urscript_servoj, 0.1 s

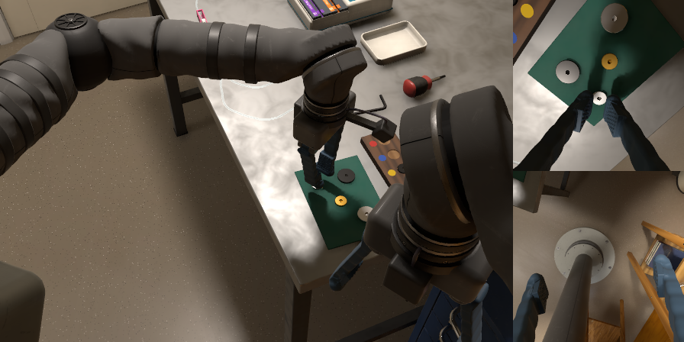R joints 106 37 -81 118 -113 124 -150, 400 -115 276, 0 0 -100, 19 -98 0, 124. L joints 77 32 -81 83 -136 109 -65, 596 177 39, 0 0 -100, -99 -17 0, 14. Camera 140 -214 847, 38 46 -80, 75 -67 -3
servoj([1.8518, 0.6436, -1.4130, 2.0644, -1.9695, 2.1679, -2.6178]) # right
rq_move(0) # right
servoj([1.3359, 0.5659, -1.4202, 1.4494, -2.3812, 1.9055, -1.1428]) # left
rq_move(226) # left

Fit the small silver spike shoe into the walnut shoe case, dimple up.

servoj([1.3282, 0.5649, -1.4109, 1.4490, -2.3914, 1.9114, -1.0818]) # left
rq_move(199) # left
